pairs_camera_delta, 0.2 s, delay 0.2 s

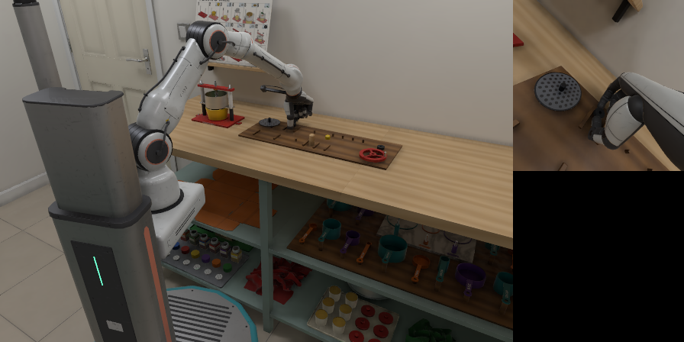R 162 -192 1662, 4 87 49, 34 -48 81, 9, tips 25 43 154, 25 86 157, 9 62 98, -14 57 88, -30 57 78. Base. Camera 1495, -3 -88 -48

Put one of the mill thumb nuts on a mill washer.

position x=-2 y=-10 z=-4 grip=-9 thumb thumb_x=+1 thumb_y=+5 thumb_z=-1 index index_x=+1 index_y=-5 index_z=-2 middle middle_x=+0 middle_y=+0 middle_z=-6 ring ring_x=-1 ring_y=+1 ring_z=-6 little little_x=+0 little_y=+1 little_z=-4
